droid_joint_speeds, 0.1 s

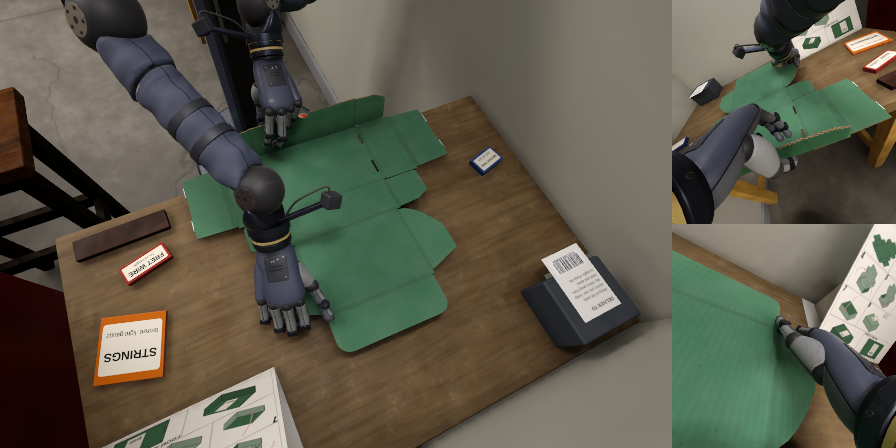R joints 45 0 -44 35 -6 -38 65, 720 -93 0, 17 10 -98, 95 -27 13, 0, tips 65 95 79, 23 72 100, 5 75 107, -13 70 101, -31 62 87. L joints 3 10 -56 109 -27 -69 69, 401 -42 53, 17 -23 -96, -99 -8 -15, 31, tips 15 -22 124, 24 -66 125, 6 -68 125, -10 -42 59, -22 -40 54. Torso joints 803. Base. Camera 844 -111 631, -35 19 -92, 39 92 5

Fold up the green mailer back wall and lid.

[0.01, 0.00, 0.00, -0.02, 0.04, 0.04, -0.06, 1.00, 0.000, 0.000, 0.000, 0.000, 0.000, 0.000, 0.000, 0.000, 0.000, 0.000, 0.000, 0.000, 0.000, 0.000, 0.000, 0.02, 0.12, 0.02, 0.24, 0.18, -0.07, -0.18, 0.59, 0.000, 0.000, 0.000, 0.000, 0.000, 0.000, 0.000, 0.000, 0.000, 0.000, -0.009, -0.002, 0.000, 0.000, 0.000, 0.000, 0.000, 0.000, 0.00]
